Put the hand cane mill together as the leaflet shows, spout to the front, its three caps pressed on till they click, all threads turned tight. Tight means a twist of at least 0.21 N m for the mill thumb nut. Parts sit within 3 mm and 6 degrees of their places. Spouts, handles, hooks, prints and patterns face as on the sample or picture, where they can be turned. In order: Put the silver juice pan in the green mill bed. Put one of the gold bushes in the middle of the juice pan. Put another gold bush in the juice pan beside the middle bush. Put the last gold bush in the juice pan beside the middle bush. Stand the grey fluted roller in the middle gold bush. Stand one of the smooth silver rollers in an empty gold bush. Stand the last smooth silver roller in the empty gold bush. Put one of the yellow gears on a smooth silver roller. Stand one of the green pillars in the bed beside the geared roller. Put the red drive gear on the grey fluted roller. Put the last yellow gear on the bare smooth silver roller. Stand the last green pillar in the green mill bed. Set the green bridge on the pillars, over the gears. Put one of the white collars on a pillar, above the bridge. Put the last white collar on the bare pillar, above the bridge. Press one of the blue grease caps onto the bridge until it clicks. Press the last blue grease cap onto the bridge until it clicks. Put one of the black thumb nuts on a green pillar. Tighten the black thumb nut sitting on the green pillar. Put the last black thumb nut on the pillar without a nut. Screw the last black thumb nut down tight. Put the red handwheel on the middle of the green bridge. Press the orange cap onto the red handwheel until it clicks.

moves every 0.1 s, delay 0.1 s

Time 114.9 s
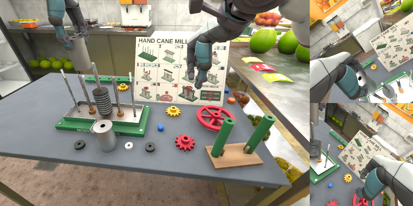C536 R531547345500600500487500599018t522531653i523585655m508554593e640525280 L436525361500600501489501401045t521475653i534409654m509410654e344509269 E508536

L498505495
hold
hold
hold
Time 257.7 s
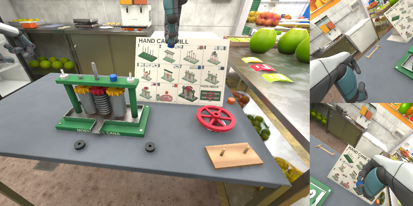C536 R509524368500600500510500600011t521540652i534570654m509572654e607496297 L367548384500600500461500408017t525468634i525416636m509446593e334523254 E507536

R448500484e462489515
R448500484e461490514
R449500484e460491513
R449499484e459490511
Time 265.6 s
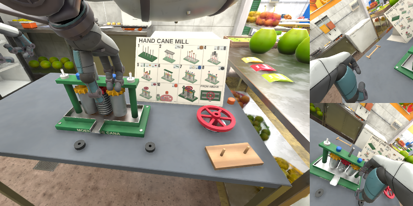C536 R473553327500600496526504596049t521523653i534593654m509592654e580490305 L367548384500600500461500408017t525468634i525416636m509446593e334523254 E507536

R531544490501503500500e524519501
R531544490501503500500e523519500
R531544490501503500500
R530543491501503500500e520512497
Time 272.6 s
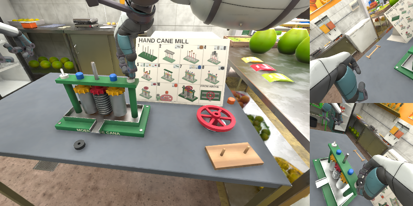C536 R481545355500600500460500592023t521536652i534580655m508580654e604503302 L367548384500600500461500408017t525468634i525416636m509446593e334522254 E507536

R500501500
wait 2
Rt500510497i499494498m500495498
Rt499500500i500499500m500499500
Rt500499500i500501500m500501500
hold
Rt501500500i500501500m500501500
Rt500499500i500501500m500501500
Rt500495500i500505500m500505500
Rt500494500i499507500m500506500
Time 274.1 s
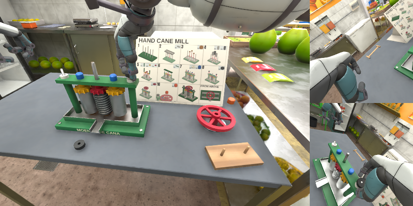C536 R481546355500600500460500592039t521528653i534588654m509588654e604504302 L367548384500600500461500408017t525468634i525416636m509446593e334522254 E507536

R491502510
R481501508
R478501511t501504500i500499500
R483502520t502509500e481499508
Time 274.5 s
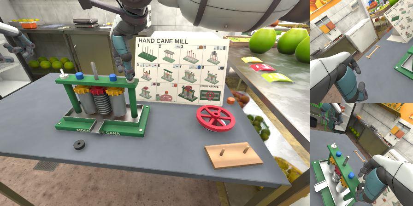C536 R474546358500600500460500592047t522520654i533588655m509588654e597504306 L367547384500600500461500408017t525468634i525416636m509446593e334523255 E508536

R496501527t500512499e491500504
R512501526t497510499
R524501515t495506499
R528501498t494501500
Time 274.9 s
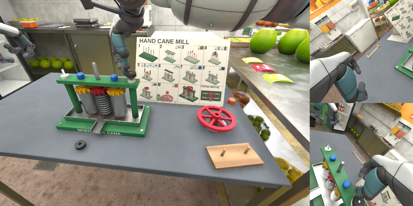C536 R477546367500600500461500592031t524536652i533587655m509588654e597505306 L367548384500600500461500408017t525468634i525416636m509446593e335523254 E507536

R522501484
R510501475t497493501e516497491
R495500475t500491501
R481500481t504490502
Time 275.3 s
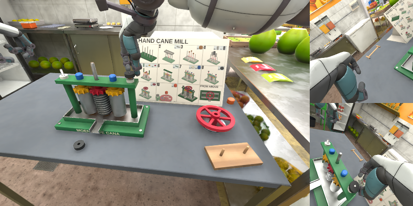C536 R482546360500600501460499592035t514532652i533587655m509588654e603505303 L367548384500600500461500408017t525468634i525416636m509446593e334523254 E507536

R474501493t507494501
R474501507t510501501
R483502520t509508500e481499508
R497502528t505510499e490502505
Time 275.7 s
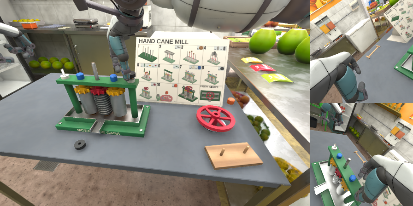C536 R473546361500600500460500592047t525521654i533587655m509588654e595504306 L367548384500600500461500408017t525468634i525416636m509446593e335523254 E508536

R512501524t500511499e504505500
R525501514t495508499e517507495
R528502499t494503500e523504491
R522502484t492496500
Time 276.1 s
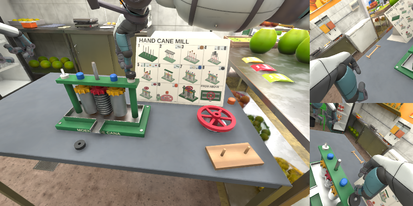C536 R480546367500600500461500592028t525539652i533587655m509588654e600505305 L367548384500600500461500408017t525468634i525416636m509446593e334523254 E507536

R509502475t494491501
R494502473t498488502
R482501480t503488502
R474501493t507493502e480493507
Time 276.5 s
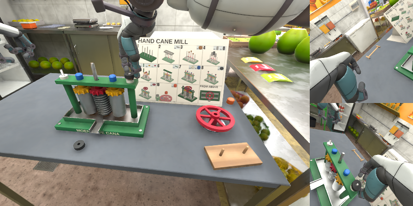C536 R480547358500600501460499592042t513525653i533587655m509588654e602505304 L367548384500600500461500408017t525468634i525416636m509446593e334523254 E508536

R475502508t509500501
R482502521t508506500
R497502526t504510500
R513502525t500511499
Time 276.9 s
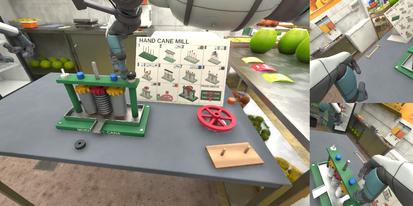C536 R473546364500600500460500592044t527523654i533587655m509588654e595504307 L367548383500600500461500408017t525468634i525416636m509446593e335522254 E507536

R524502514t496508499
R528502498t492503499e524502490
R522502484t491496500
R510501474t494490502
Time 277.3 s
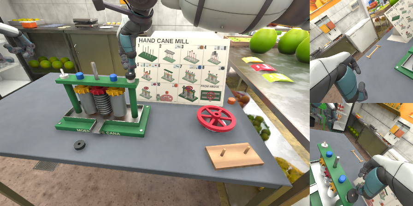C536 R482547365500600500461500592027t521540651i533587655m509588654e602506303 L367548384500600500461500408017t525468634i525416636m509446593e334523254 E507536

R495502474t498488502
R481501481t503487503
R474502494t507493502e480495508
R474502508t509500501e478496509
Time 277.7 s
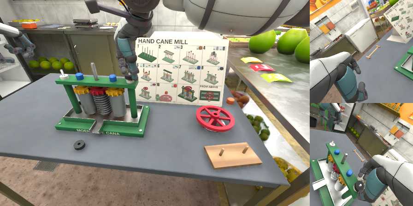C536 R477547358500600501460499592048t515519654i533587655m509588654e599505305 L367548384500600500461500408017t525468634i525416636m509446593e334523255 E508536

R483503520t509507500e482500508
R497503527t504510499
R513502524t500511499
R526502514t495510499
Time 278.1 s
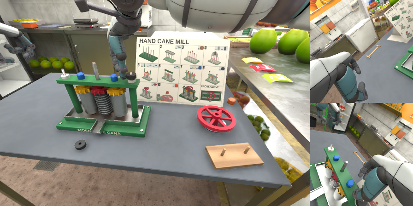C536 R474547366500600500461500592039t531528653i533587655m509588654e595505307 L367548384500600500461500408017t525468634i525416636m509446593e335523254 E507536

R529502499t492504499
R524502485t489497500e523500489
R512503476t487488502e516497491
R496503473t491481504e503496497
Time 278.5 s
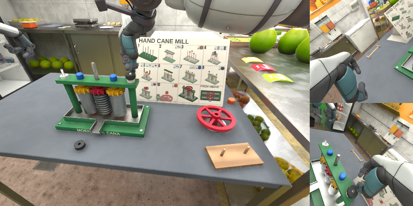C536 R482547363499600501461499592016t522551647i533587655m509588654e603505303 L367548384500600499461500408017t525468634i525416636m509446593e334522254 E508536

R484504478t494472506e492497503
R476504487t500463508e482496507
R475504498t503458508
R479505509t511457508
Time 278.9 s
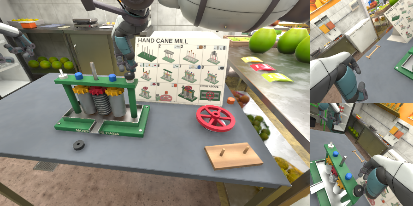C536 R475546361500600501460499592023t500544646i533587655m509588654e597503305 L367548383500600499461499408017t525468634i525416636m509446593e334522254 E508536

R491506514t518460507
R507507514t525468506
R518508506t529476504
R523509493t529481502e524505491
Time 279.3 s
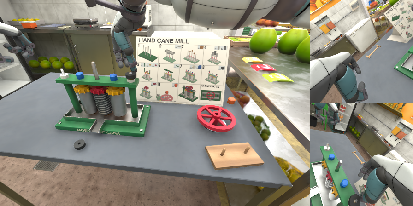C536 R478545368501600500459500591044t511523653i533587655m509588654e597505306 L367548383500600500461500408017t525468634i525416636m509446593e335522254 E507536

R518508480t528482501e525502489
R508505470t524482501e516500492
R497503467t520482501e508497495
R491502468t518478501
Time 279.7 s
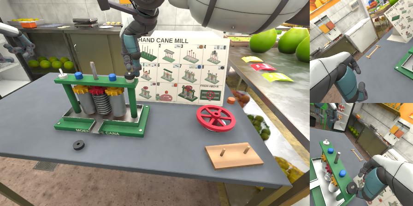C536 R483547361500600500460500592039t521528653i533587655m509588654e604505302 L367548383500600499461499408017t525468634i525416636m509446593e334522253 E508536

R489500475
R495499491t493508500
R500501500t487517500
Rt486518499
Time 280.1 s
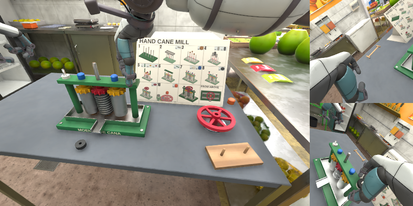C536 R481548355500600501460499592050t532517655i533587655m509588654e604505303 L367548384500600500461500408017t525468634i525416636m509446593e335523254 E507536

Rt490511498
Rt494505499
hold
R499499499
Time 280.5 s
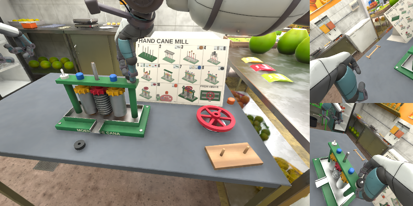C536 R481547355500600501460499592039t522528653i533587655m509588654e604505303 L367548384500600500461500408017t525468634i525416636m509446593e334523254 E507536

hold
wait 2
Rt500501500i500498500m500499500
Rt500505500i500495500m500495500
Rt500508500i500492500m500492500
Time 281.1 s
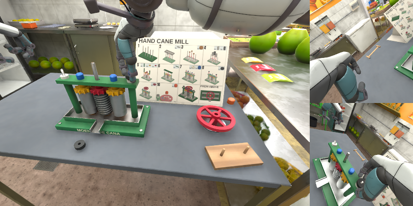C536 R481547355500600500460500592036t522529653i533585655m509586654e604504302 L367548384500600500461500408017t525468634i525416636m509446593e334523254 E507536

Rt500511500i500490500m500490500
Rt500504500i500495500m500495500
Rt500500499i500499500m500499500
Rt501514496i499494498m499493497
Rt502529490i498487495m499487494
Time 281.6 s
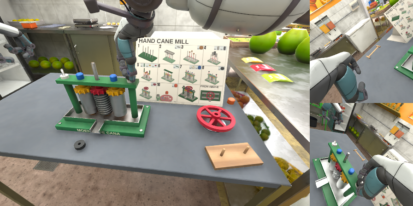C536 R481547355500600501460499592026t522534653i534579655m509581655e604504302 L367548384500600500461500408017t525468634i525416636m509446593e334523254 E507536

Rt504538485i497482493m498482492
Rm499482492
Ri498483494m499481492
Rt504536486
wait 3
R500500501
R501500502
hold
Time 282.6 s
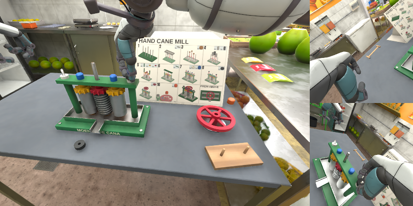C536 R481547355500600500460500592022t522536653i535577654m509580654e604505303 L367548384500600500461500408017t525468634i525416636m509446593e334523254 E507536

hold
hold
R500500501500510500500
R500500501500519500500
R500500501500522500500e485483501
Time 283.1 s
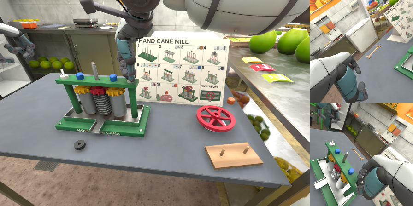C536 R480547355500600500473500596022t520536653i535576654m509581654e601502303 L367548384500600500461500408017t525468634i525416636m509446593e334523254 E508536

R501500501500523500500
R502500501500523500500
R502500502500523499500
R502500502500523499500t513536486i496486495m498479491e477485503
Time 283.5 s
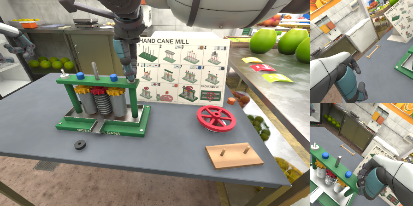C536 R480547355499600500505500600020t513537652i535574653m510582654e594497304 L367548384500600500461500408017t525468634i525416636m509446593e335523254 E507536

R503500501500523499500t516536486
R504500501499518499500t519536487
R504500501499513499500
R505500500500510500500t520536486
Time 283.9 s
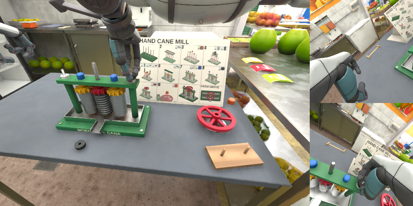C536 R480547355500600500529500596021t513537652i534574654m509582654e587493305 L367548384500600500461500408017t525468634i525416636m509446593e335523254 E507536

R501500500500497500500
R501500500t520537486
hold
Rt519537485i496485494
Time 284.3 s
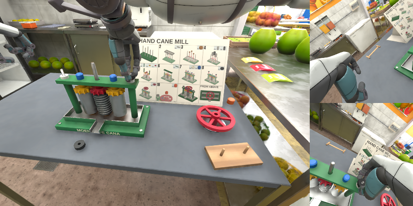C536 R480547355499600501525500597021t515537652i534575654m509581654e587494305 L367548384500600500461500408017t525468634i525416636m509446593e334523254 E508536

hold
Rt512521494i498492497m500488496
Rt501502500i500499500m500499500
R501499500t500499500i501500500m500501500
Ri500501500
Rt502500500i500501500
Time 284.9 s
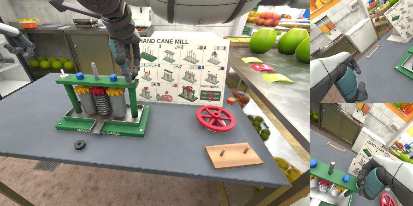C536 R480547355499600500525500597025t513535652i535575654m509584655e587494305 L367548384500600500461500408017t525468634i525416636m509446593e334523254 E508536

Rt502500500i499502500m500500499
Rt502496500i499505500m500504500
Rt505493500i500511500m500507499
Rt507493500i499513500m500507500
Rt505497501i499509500m500502500
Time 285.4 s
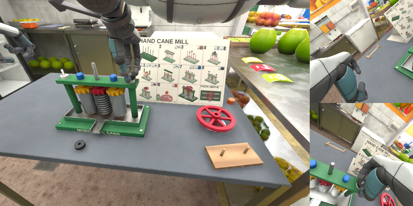C536 R480547355500600500526500597036t517530652i534583654m509589654e587494305 L367548384500600500461500408017t525468634i525416636m509446593e334523254 E507536

Rt503500501i499502501m500498501
Ri500498500m500497500
Rt501502500i500497500m500497500
hold
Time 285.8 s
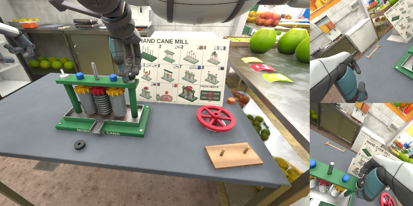C536 R480547355500600500526500597039t521529653i534587654m509588655e587494305 L367548384500600500461500408017t525468634i525416636m509446593e334523254 E507536

hold
R500492499t500496500i500504500m500504500
R497485498500498500500t500494500i500506500m500506500
R487484490500493500500e497491497
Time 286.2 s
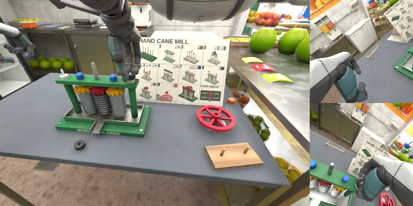C536 R480544355500600500525500597043t521526653i534590654m509590655e587493305 L367548384500600500461500408017t525468634i525416636m509446593e334523254 E507536

R476487481500488500500e492492499
R469491476500484500500e489495501
R466495474500482500500e488498503
R466497473500482500500e487500504
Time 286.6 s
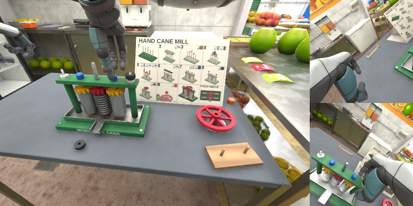C536 R467540345500600500503500600049t521524653i534592654m509593655e582490305 L367548384500600500461500408017t525468634i525416636m509446593e334523254 E507536

R466500473500482501500e485502505
R468506475499482501500
R472512479499483501500
R478522483500483501500
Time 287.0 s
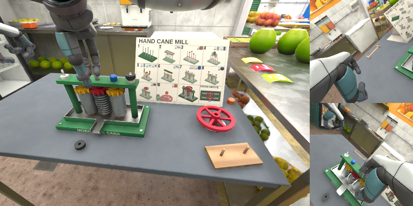C536 R453542334500600500476500597049t521523653i534592654m509593655e576493308 L367548384500600500461500408017t525468634i525416636m509446593e334523254 E507536

R483531487500482501500
R486538490499482500500e503527510
R488541491500482500500e503527509
R488542491500482501500e503530509
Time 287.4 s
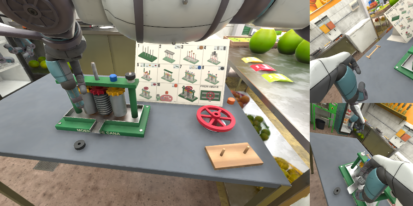C536 R447557329501600500451500587049t521523653i534592654m509593655e576503312 L367548384500600500461500408017t525468634i525416636m509446593e334523254 E508536

R488542491500482501500e504532509
R489543491499482501500e501533508
R489542491499483501500
R489538492500484501500
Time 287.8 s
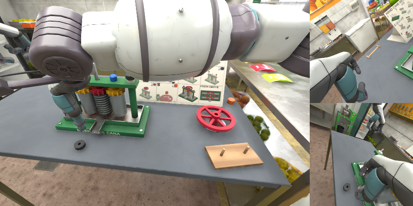C536 R441576325500600500430500571049t521523653i534592654m509593655e576517316 L367549384500600500461500408017t525468634i525416636m509446593e334523254 E507536

R491537492500485500500
R493527495500489500500
R495517497500493501500e499511502
R498507498500496501500
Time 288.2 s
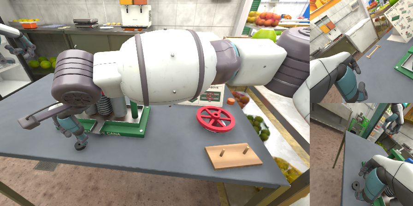C536 R438587322500600500418500558049t521523653i534592654m509593655e575525317 L367548384500600500461500408017t525468634i525416636m509446593e334523254 E507536

R500502499
hold
hold
hold
R500505501t501503500i500499500m500498500
